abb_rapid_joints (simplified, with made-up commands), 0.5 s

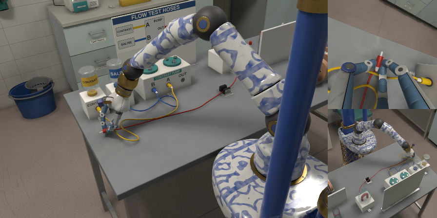R joints -12 46 21 87 17 32 23, 555 358 32, 9 49 -87, 98 -19 0, 6, tips 0 -23 145, 9 -1 149, 0 1 146. Torso joints 501. Base. Camera -355 570 720, 74 -37 -57, -48 -87 -6
MoveAbsJ [-12.2,46.0,21.3,87.5,16.9,31.5,23.0], v10, fine, tool0;
g_MoveTo 6.1;
Set_thumb [0.0,-23.0,144.8];
Set_index [9.1,-0.8,148.9];
Set_middle [0.5,0.8,146.1];
Set_torso [500.6];
Set_base [0.0,0.0,0.0];

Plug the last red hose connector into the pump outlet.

MoveAbsJ [-8.5,36.2,28.2,104.5,18.9,27.8,17.1], v200, fine, tool0;
g_MoveTo 39.2;
Set_thumb [0.0,3.4,131.0];
Set_index [-32.9,-19.1,110.5];
Set_middle [32.7,-19.0,111.8];
Set_base [-0.1,0.0,0.0];
